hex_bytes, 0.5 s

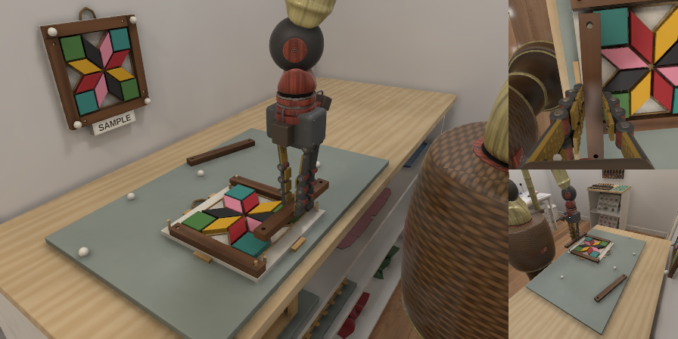R 60 379 601, 0 100 2, -77 -1 64, 24. Base. Camera 477, -2 46 89, 100 4 0

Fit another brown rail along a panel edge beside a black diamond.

8877BE8CE7FE81777BFFF800800800
